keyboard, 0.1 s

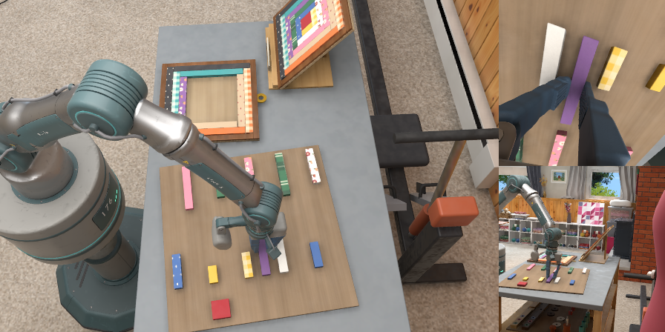R -20 1141 398, -6 100 -1, -99 -6 -14, 20. Base. Camera 1163, -3 88 48, 100 4 0

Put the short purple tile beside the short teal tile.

> r7 x6
